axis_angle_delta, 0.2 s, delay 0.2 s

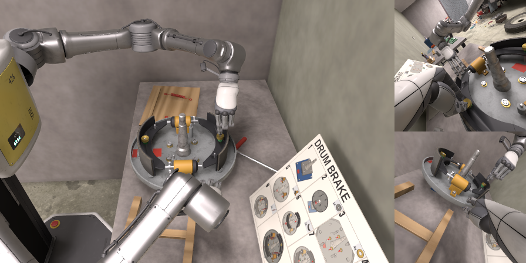R 632 -194 79, 0 1 -100, 17 99 1, 39, tips 31 105 101, 29 155 105, 4 165 110, -19 156 105. L 706 80 180, 0 1 -100, 16 99 1, 4, tips 17 -39 135, 16 -70 138, 7 -47 80, -11 -43 71. Base. Camera 584 -664 804, 5 76 -65, 100 -6 0

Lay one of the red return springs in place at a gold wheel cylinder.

right position: 0.0 0.0 -0.1; rotation: -0.89 0.41 -0.19 0.5; gripper: 3.7; thumb: 0.0 0.0 0.0; index: 0.0 0.0 0.0; middle: 0.0 -0.5 0.5; ring: 0.0 0.0 0.1
left position: -1.2 3.9 0.9; rotation: -0.02 0.01 -1.00 14.1; gripper: 0.0; thumb: 0.0 -0.1 -0.1; index: 0.1 0.9 -0.2; middle: 0.0 0.0 0.0; ring: 0.0 0.0 0.0
base: 0.0 0.0 0.0
